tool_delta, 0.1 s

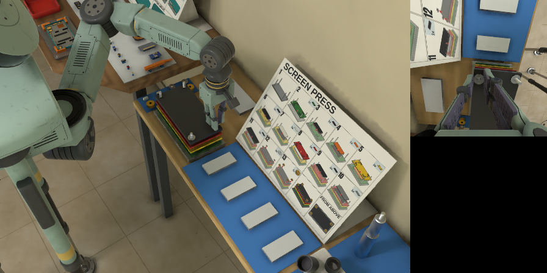R 26 990 886, 0 100 0, -81 0 -59, 19. Camera 1099, -1 77 64, 100 1 0

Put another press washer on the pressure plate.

R500500503500500500495
